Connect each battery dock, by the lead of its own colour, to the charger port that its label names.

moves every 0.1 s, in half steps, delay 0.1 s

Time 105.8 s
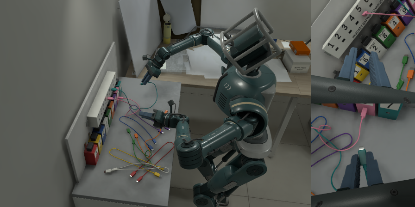C541 R487769600445581482469500595012e583716648 L489749508411519542537584540022e537711416

R463534513500540500500 L498488438517478476500e537484461
R463532511500538500500 L500490439517478476500e537480463
R459536514500538500500 L500490439517476476500
R451542513500538502500 L500490437517476474500
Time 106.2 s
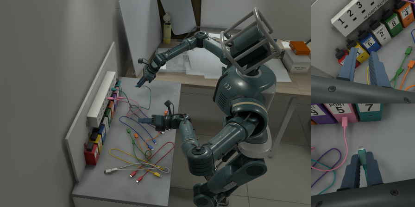C541 R478777603442581500501500600012e573719643 L489746493410532529543568559022e547708406

R441548512500528502500 L498490438517478476500
R433552513500514500500e450520458 L498490438517478476500
R437546512 L500488437517476476500
R453532508 L500488437517476474500
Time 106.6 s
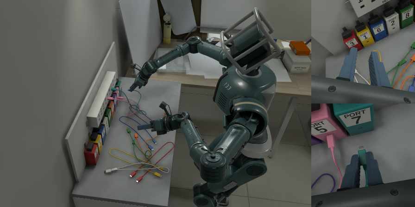C541 R465787606442581508515500599012e562724634 L488744480413545519543551575022e557706398

R472520504 L500490439517478474500
L500490437517478476500
L500490437517478476500
L500490437517476474500
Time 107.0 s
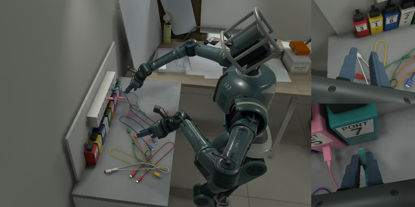C541 R461790607442581508514500599012e560726631 L488742468419557513539535585022e564707394

L500490437517476474500
L500490437517478476500
L500490437517478476500
L499490436517476474500
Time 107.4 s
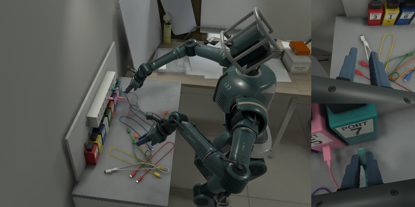C541 R461790607442581508514500599012e560726632 L488739453431572509527514595022e573708390

L499490430515478476500
L499488419513480478500
L502486421510486485500
L502490439505492491500
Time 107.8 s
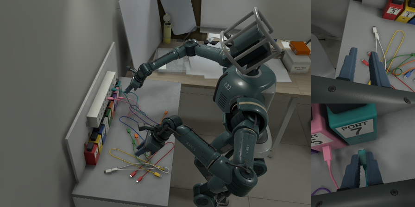C541 R461790607442581508514500599012e560726632 L488737437442581508515501599022e578710389

L499494462501496496500
hold
hold
hold
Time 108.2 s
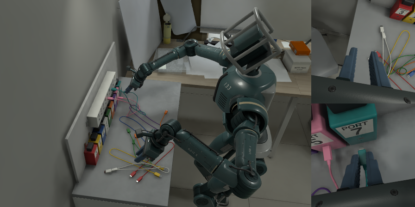C541 R461790607442581508514500599012e560726632 L488736433443582508513500599022e580711388

L502500500
R498500500
R492496503
R485494508
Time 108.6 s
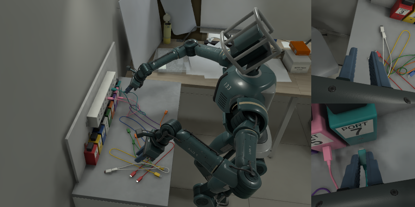C541 R461790607442581508514500599012e559726631 L489736432443582507513500599022e580711388

R483496508
R486502504
R490504499
R492504501
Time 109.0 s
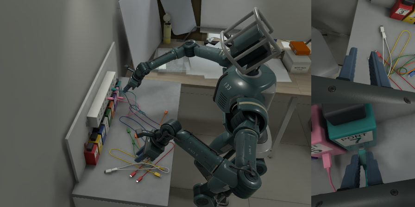C541 R458789608442581508514500599012e558726630 L489736432443582507513500599022e580711388

R490502501
R484502502
R480502503
R478502503
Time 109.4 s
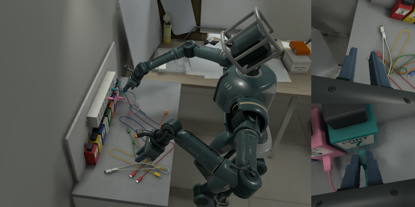C541 R457789608443582508514500599012e557726629 L489736432443582507513500599022e580711388

R474502503
R474500503
R473500506
hold
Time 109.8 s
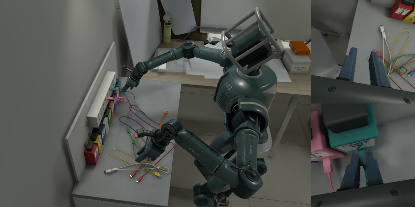C541 R456790608445583508514500599013e556727627 L489736432443582507513500599022e580711388

hold
hold
R488498502
R498498500
R500498500
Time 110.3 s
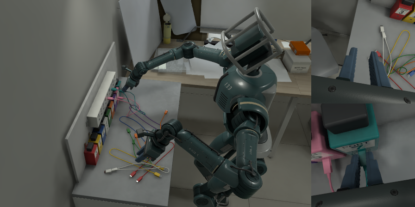C541 R456790608444582508514500599012e556727628 L489736432443582507513500599022e580711388

R498498500501500504510
R498498500500500502507 L500500500
hold
hold
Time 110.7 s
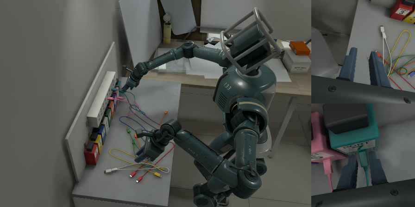C541 R456790608442581508514500599020e556727628 L489736432443582507513500599022e580711388

hold
hold
R500500500
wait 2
R512486498500500500514
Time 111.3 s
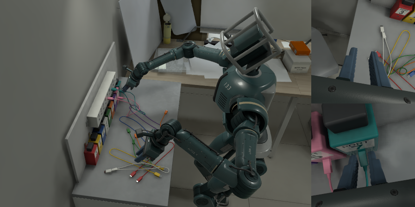C541 R456790608442581508514500599019e557727628 L489736433443582507513500599022e580711388

R528472496e517480524
R551460491e531470538
R571456486
R588458482500504500500
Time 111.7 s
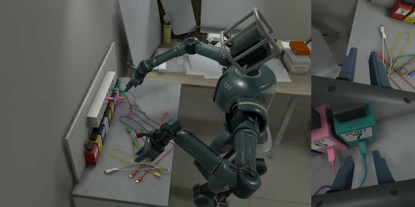C541 R466782606442581508514500599033e563722636 L488736433443582507513500599022e580711388

R596462479500508500500
R594462467500514498500
R583460455500518498500e518480514
R558452438500518498500
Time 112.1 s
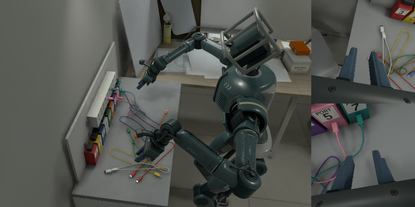C541 R485774600443581513523500597033e572718642 L489736433443582507513500599022e580711388

R534448425500518498500
R510448412500518500500
R498452407500520500500
R489460405500518498500e423478424
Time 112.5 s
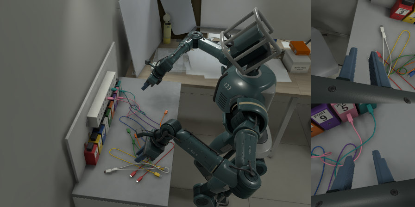C541 R489764584445581519534500594033e565715637 L489736433443582507513500599022e580711388

R489472401500518498500e424478411
R488484397500518500500
R488494397500518500500
R486500395500518500500
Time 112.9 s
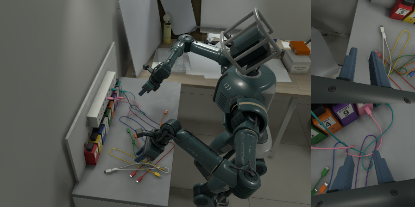C541 R487759563449582527547500588033e549712619 L489736433443582507513500599022e580711388

R486502395500518500500e455500391
R488502397500518500500 Le502498502
R486504399500518500500
R480526410500516500500
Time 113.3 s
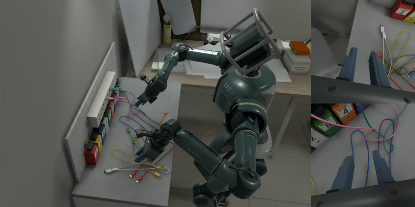C541 R484759538454582534560500580033e537712589 L488736433443582507513500599022e580711388

R470556427500514500500
R464578456500510500500
R462592485
R462598501498500502500
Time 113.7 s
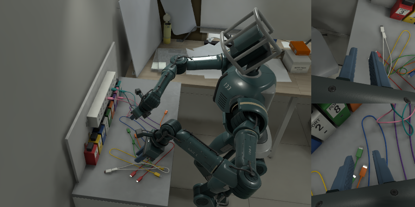C541 R477774528458582539566499575033e537721572 L489736432443582507513500599022e580711388

R464592505498500502500
R472574504
R480550503
R488526504e503506494
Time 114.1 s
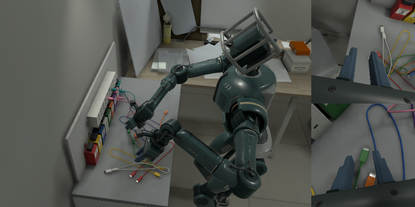C541 R471790528457582538567500574033e539730566 L488736433443582507513500599022e580711388

hold
hold
hold
R497514504
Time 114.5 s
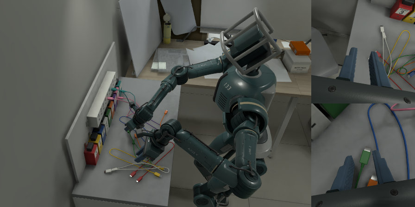C541 R471791529457582538566500575033e538730566 L489736433443582507513500599022e580711388

R493526507500502500500
R495530505
R498524500
R500516500
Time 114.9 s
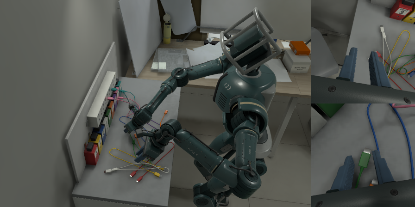C541 R469796529457582538567500574033e539733565 L488736433443582507513500599022e580711388

hold
hold
R500504500500500500467
hold
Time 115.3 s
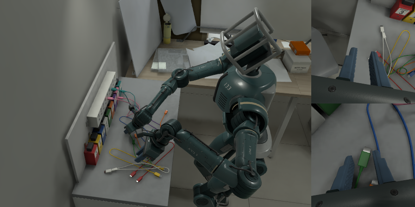C541 R470797529457582539567500574033e540733564 L489736433443582507513500599022e580711388

hold
hold
hold
hold
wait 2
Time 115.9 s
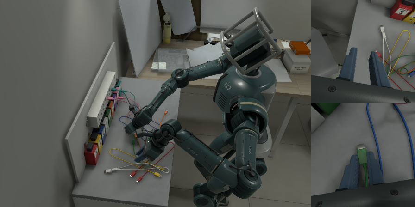C541 R470797529457582539567500574015e540733564 L489736433443582507513500599022e580711388

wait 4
R508484501
R519466504
R534446514500498500500
R552438525500494498500
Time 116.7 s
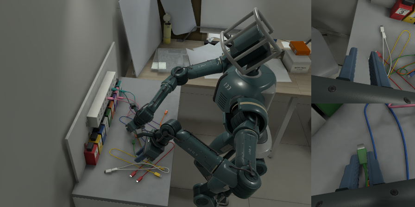C541 R473791530457582538567500575015e538730571 L488736432443582507513500599022e580711388

R566444544500488498500e493460600
R576456558500484498500
R580466568502482500500
R578470570500482500500
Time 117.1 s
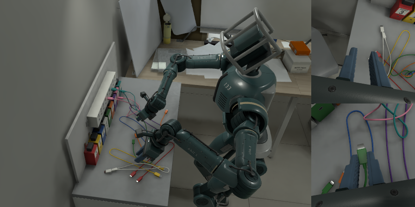C541 R489781541453582533558501582015e539723594 L488736433443582507513500599022e580711388

R564460572500480498500e530468605
R544444573500480498500e535456594
R508428561502480498500
R474416546502480498500
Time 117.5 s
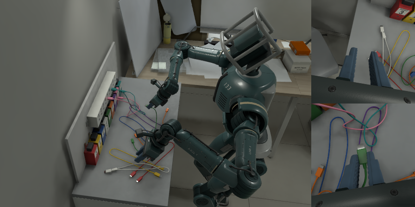C541 R498769556449582525545500589015e546715614 L489736433443582507513500599022e580711388

R448410535500478498500
R437412529500478500500
R431416529500480502500
R427424530500480502500e512466511
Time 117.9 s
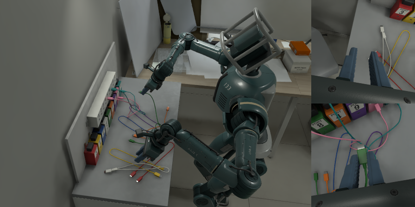C541 R487753562446582518532500595015e549709619 L489736433443582507513500599022e580711388

R418446533500480500500e504476501
R410472534500480500500e497494494
R411512528500484500500e488514485
R418540521500488500500
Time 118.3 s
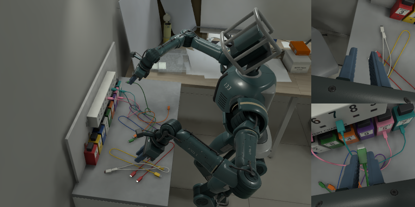C541 R467744570445583510517500598015e549705619 L489736433443582507513500599022e580711388

R439544512
R459532508
R480516503
hold
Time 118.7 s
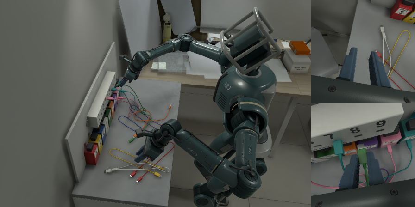C541 R458750572444583508515500599015e547709615 L488736433443582507513500599022e580711388

R500502498
hold
R498500500
R494496503502500502500
